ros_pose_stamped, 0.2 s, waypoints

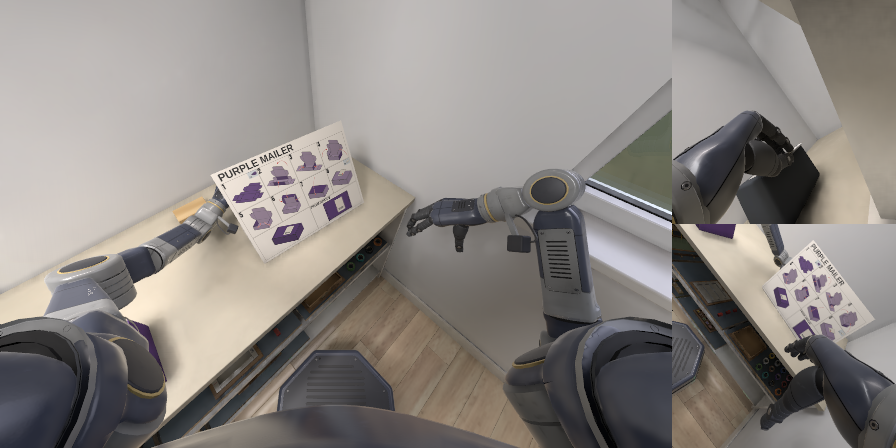R 398 -241 183, 0 0 -100, 42 91 0, 96, tips 15 -12 123, 21 106 124, 4 106 125, -12 107 122, -28 104 102. L 696 309 81, 77 -35 -53, -48 22 -85, 0, tips 15 -40 125, 22 -53 126, 4 -53 126, -13 -53 122, -27 -49 109. Base. Head 0 54. Camera 106 0 650, 59 0 -81, 0 -100 0
right_pose: {position: {x: 0.3981, y: -0.2413, z: 0.1835}, orientation: {x: 0.217, y: 0.976, z: -0.002, w: 0.001}}
right_gripper: {position: 0.0960}
right_thumb: {thumb_x: 0.0149, thumb_y: -0.0124, thumb_z: 0.1227}
right_index: {index_x: 0.0209, index_y: 0.1061, index_z: 0.1241}
right_middle: {middle_x: 0.0041, middle_y: 0.1064, middle_z: 0.1249}
right_ring: {ring_x: -0.0122, ring_y: 0.1070, ring_z: 0.1219}
right_little: {little_x: -0.0277, little_y: 0.1040, little_z: 0.1024}
left_pose: {position: {x: 0.6961, y: 0.3088, z: 0.0810}, orientation: {x: -0.471, y: 0.737, z: -0.407, w: 0.264}}
left_gripper: {position: 0.0000}
left_thumb: {thumb_x: 0.0154, thumb_y: -0.0404, thumb_z: 0.1246}
left_index: {index_x: 0.0216, index_y: -0.0534, index_z: 0.1258}
left_middle: {middle_x: 0.0037, middle_y: -0.0534, middle_z: 0.1256}
left_ring: {ring_x: -0.0128, ring_y: -0.0530, ring_z: 0.1220}
left_little: {little_x: -0.0270, little_y: -0.0486, little_z: 0.1093}
base: {forward: 0.0000, left: 0.0000, turn_left: 0.000}
head: {pan: 0.000, tilt: 0.941}

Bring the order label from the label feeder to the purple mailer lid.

right_pose: {position: {x: 0.3983, y: -0.2411, z: 0.1836}, orientation: {x: 0.217, y: 0.976, z: -0.002, w: 0.001}}
right_thumb: {thumb_x: 0.0148, thumb_y: -0.0126, thumb_z: 0.1236}
right_index: {index_x: 0.0208, index_y: 0.1053, index_z: 0.1242}
right_middle: {middle_x: 0.0041, middle_y: 0.1066, middle_z: 0.1258}
right_ring: {ring_x: -0.0122, ring_y: 0.1076, ring_z: 0.1218}
right_little: {little_x: -0.0277, little_y: 0.1040, little_z: 0.1025}
left_pose: {position: {x: 0.6973, y: 0.3100, z: 0.0909}, orientation: {x: -0.472, y: 0.737, z: -0.406, w: 0.263}}
left_thumb: {thumb_x: 0.0174, thumb_y: -0.0614, thumb_z: 0.1156}
left_index: {index_x: 0.0196, index_y: -0.0424, index_z: 0.1208}
left_middle: {middle_x: 0.0047, middle_y: -0.0474, middle_z: 0.1226}
left_ring: {ring_x: -0.0119, ring_y: -0.0496, ring_z: 0.1202}
left_little: {little_x: -0.0270, little_y: -0.0485, little_z: 0.1093}
base: {forward: 0.0000, left: -0.0001, turn_left: 0.000}
head: {pan: 0.001, tilt: 0.939}
